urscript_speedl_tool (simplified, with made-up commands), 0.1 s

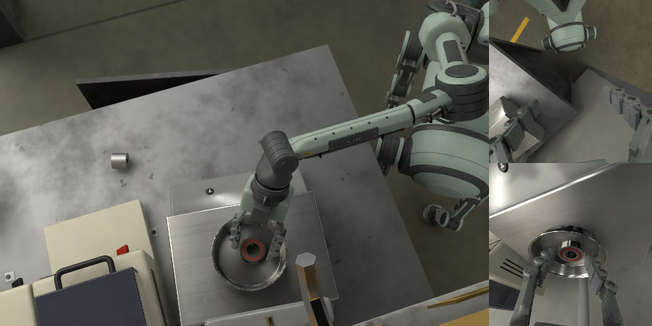R 12 1018 186, -17 87 -47, 94 0 -34, 61. L 513 868 321, 0 100 0, 95 0 -31, 116. Camera 1169, -1 94 33, 100 1 0

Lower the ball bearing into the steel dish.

right: speedl(in_tool([-0.011, -0.001, -0.172, 0.00, 0.00, 0.00]), a=5)
right: rq_move(121)
left: speedl(in_tool([0.000, 0.000, 0.000, 0.00, 0.00, 0.00]), a=5)
left: rq_move(0)
